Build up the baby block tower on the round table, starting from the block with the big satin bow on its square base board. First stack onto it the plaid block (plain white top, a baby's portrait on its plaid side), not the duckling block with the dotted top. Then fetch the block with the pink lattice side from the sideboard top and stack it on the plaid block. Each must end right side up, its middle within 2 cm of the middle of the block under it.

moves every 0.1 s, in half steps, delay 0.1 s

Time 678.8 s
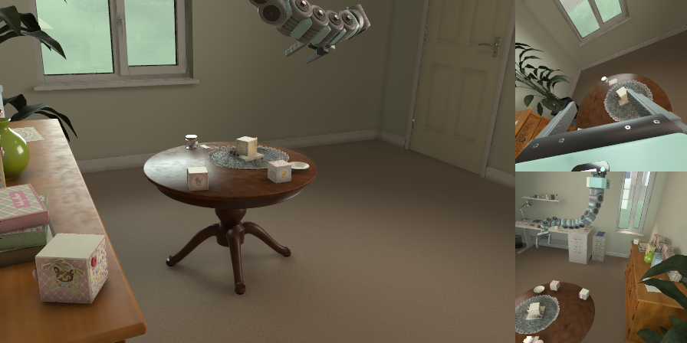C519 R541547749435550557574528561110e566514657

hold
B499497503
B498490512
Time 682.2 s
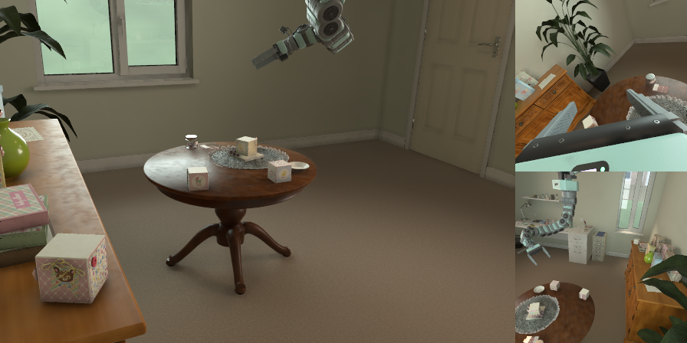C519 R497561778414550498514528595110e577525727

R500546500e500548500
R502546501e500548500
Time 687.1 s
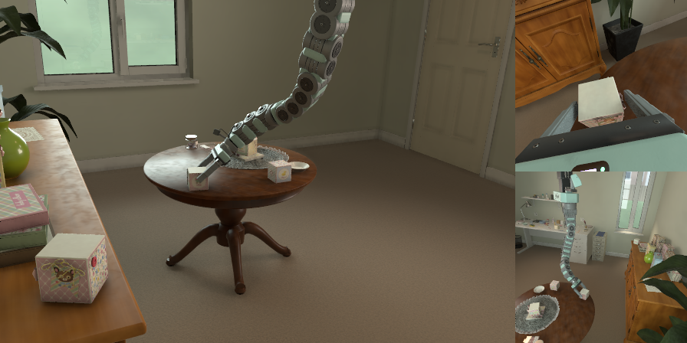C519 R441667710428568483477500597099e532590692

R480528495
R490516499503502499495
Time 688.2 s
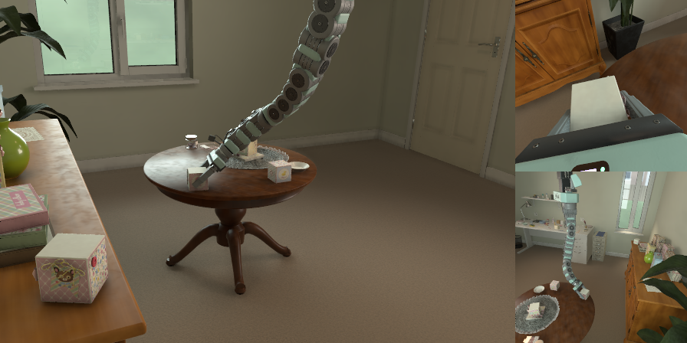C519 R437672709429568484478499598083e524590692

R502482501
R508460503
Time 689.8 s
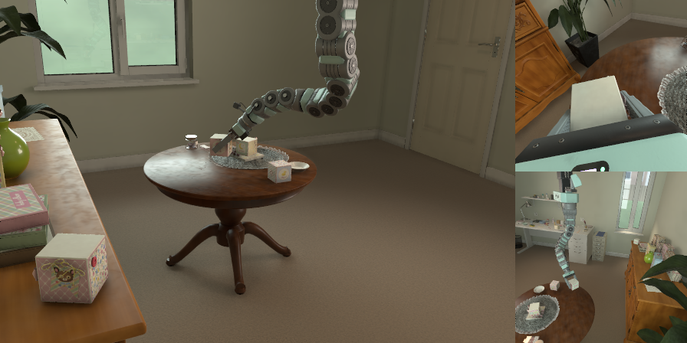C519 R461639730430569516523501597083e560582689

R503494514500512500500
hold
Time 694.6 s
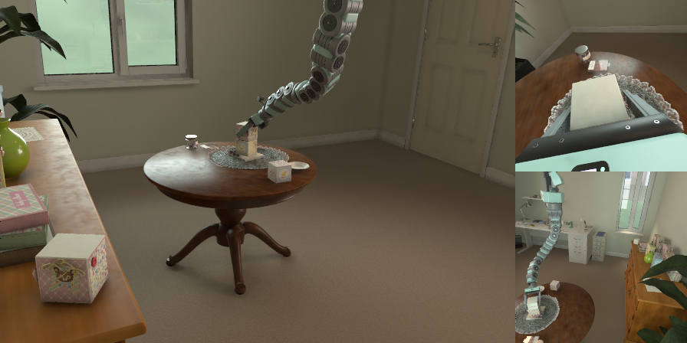C519 R487648822441568542557499582095e558580746

R524462485e544496484
R539436476
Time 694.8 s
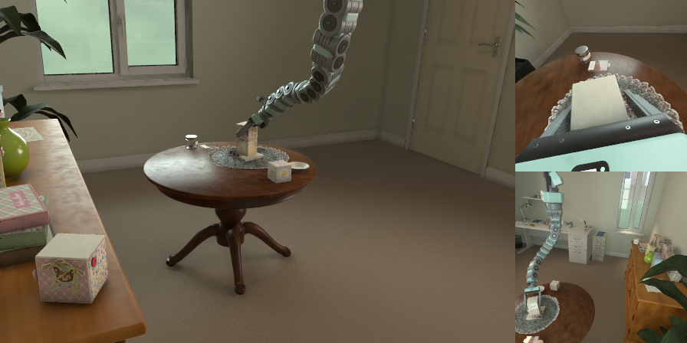C519 R487647822441568542557499582103e559580746

R543412475
R540402472
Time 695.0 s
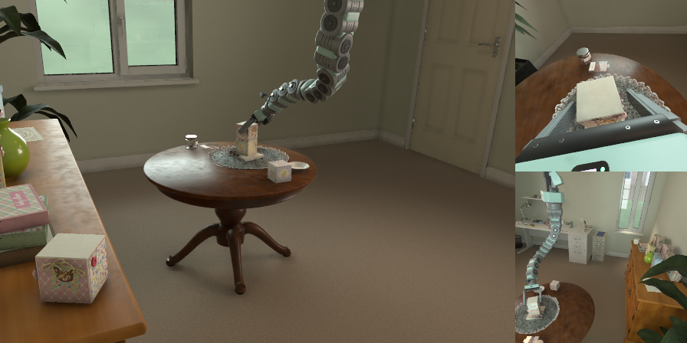C519 R491641820441568543558499582110e566579744

R534394476
R528390480e554454502
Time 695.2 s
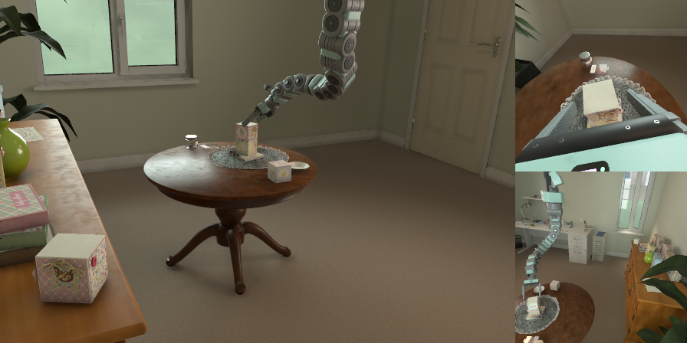C519 R496628816441569543558498582110e578572743

R522386485e543454505
R521388484
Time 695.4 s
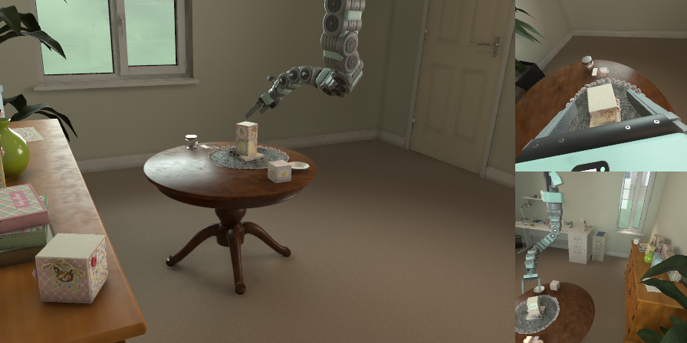C519 R499619814441569543558499582110e581570743

R516388485
R493394485
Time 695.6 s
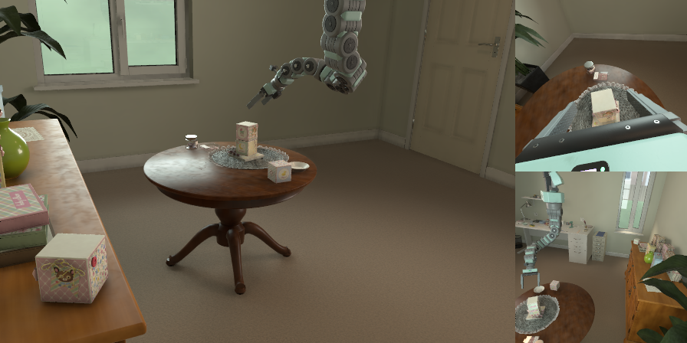C519 R501605812441569543558499582110e586561744

R459402483499496502500e477462528
R432412478
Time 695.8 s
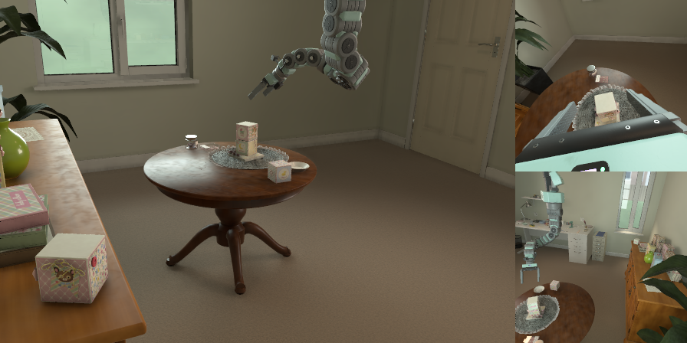C519 R500594810441569543558499582110e585557747

R424426469499498502500
R427436465499500502500
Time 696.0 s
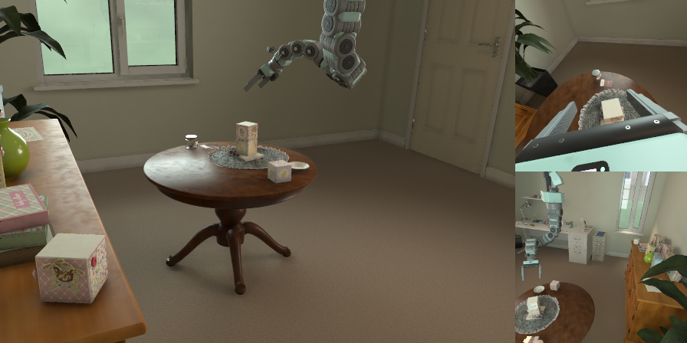C519 R492585807440568542557499582110e579554749

R438450465
R462470476499500502500
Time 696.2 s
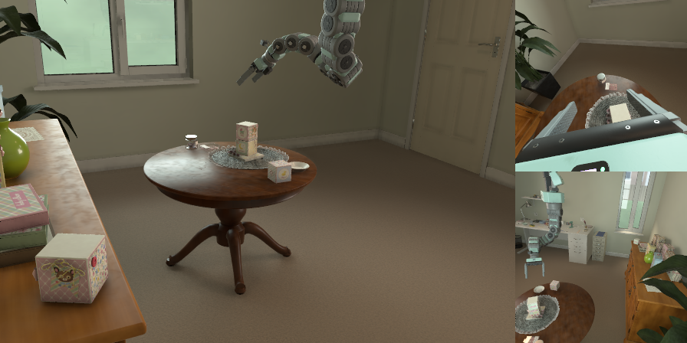C519 R485579803440568542557499582110e573551750

R485488488
hold
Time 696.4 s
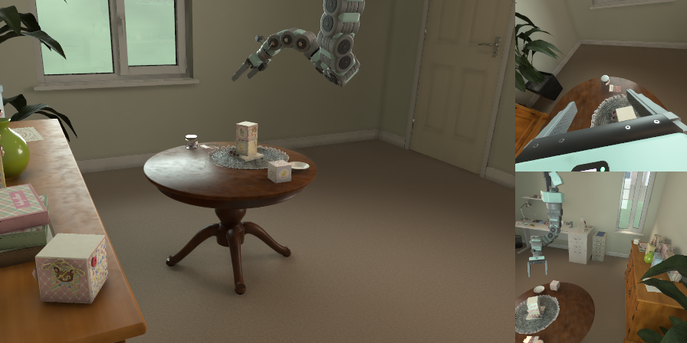C519 R481576801439568542557500582110e572551751

hold
hold
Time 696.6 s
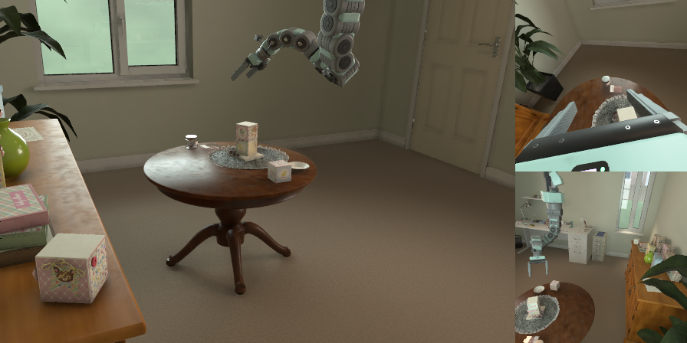C519 R481576801439567542557500582110e572551751

hold
R497498501
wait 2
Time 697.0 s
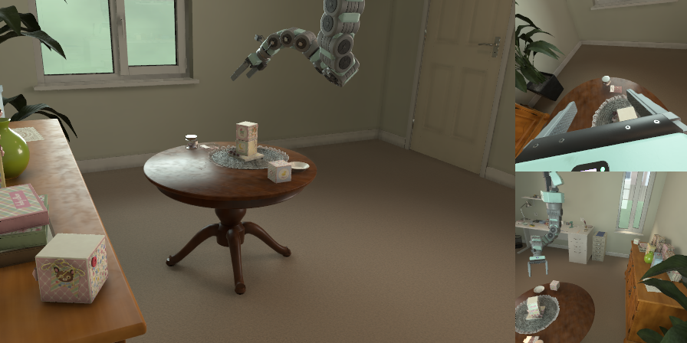C519 R481576801439567542557500582110e572551751

hold
hold
B500502501
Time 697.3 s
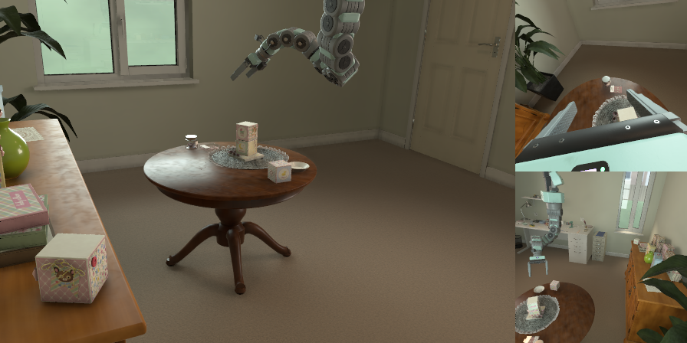C519 R481576801439567542557500582110e572551751

B499506502
B497510502
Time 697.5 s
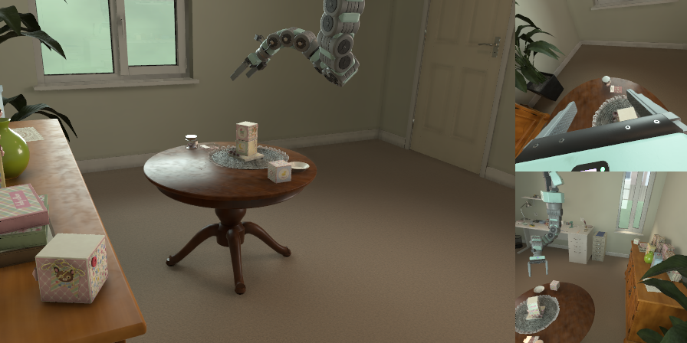C519 R481576800439567542556500583110e571551750

B496513503
B496517504
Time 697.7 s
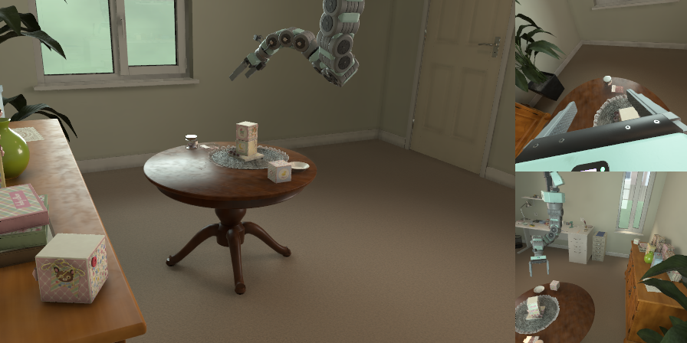C519 R480576798439567542556500583110e571551748

B495521506
B494525507
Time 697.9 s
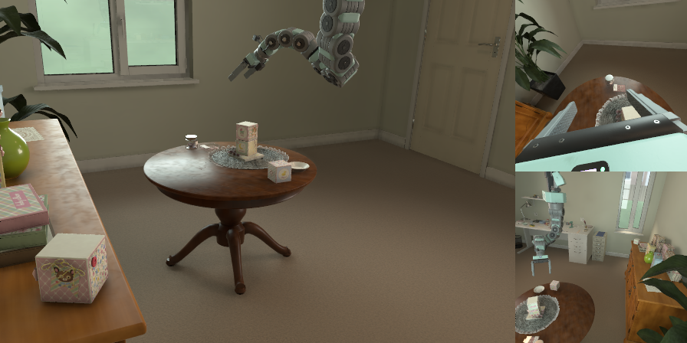C519 R478576793439567541556500583110e568551742

B493528508
B492532508
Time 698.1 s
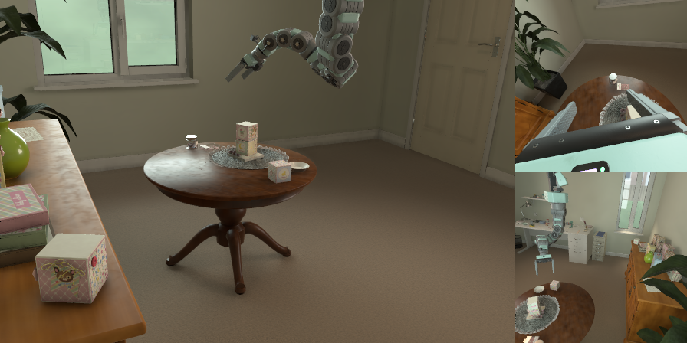C519 R476576787438567541555500584110e567551739

B491535509
B490538510
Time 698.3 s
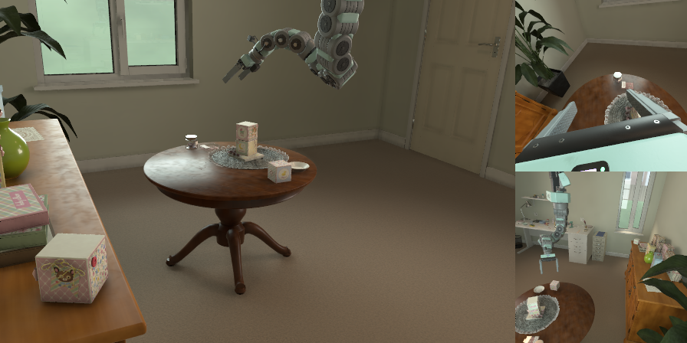C519 R473576779438567540554500584110e565551732

B490542511
B489545512
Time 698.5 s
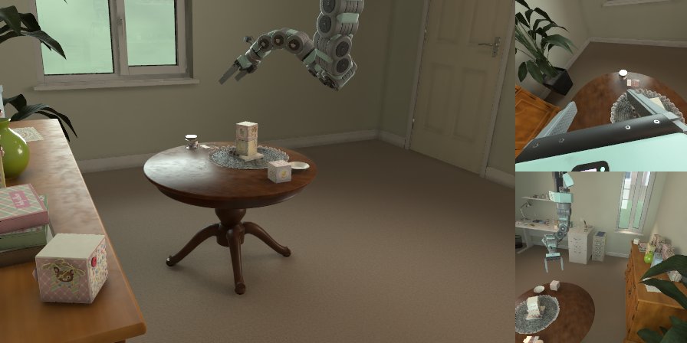C519 R468576766437567539552500585110e560551718

B488548513
B487550514
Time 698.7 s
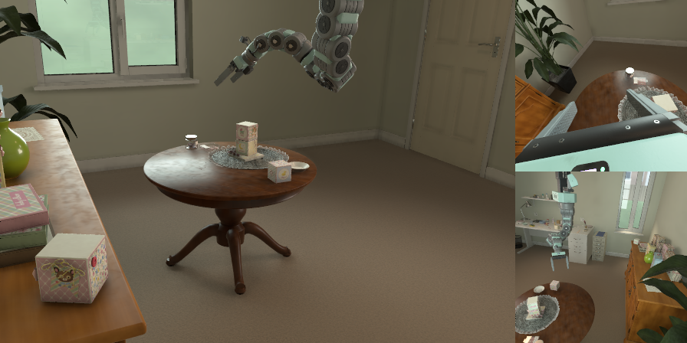C519 R463576753436567537550500586110e557551706

B486553514
B485556515
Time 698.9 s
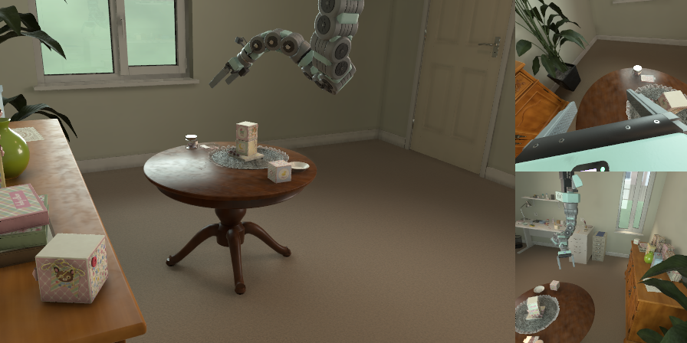C519 R460576742436567536549500587110e555551700

B485559515
B485561516
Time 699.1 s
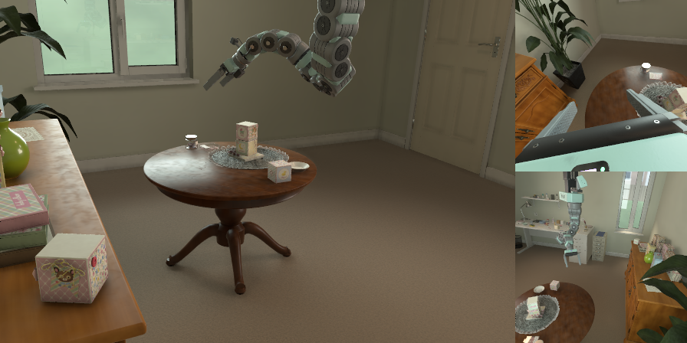C519 R455576723435567534547500589110e550551680

B484562517
B483564517
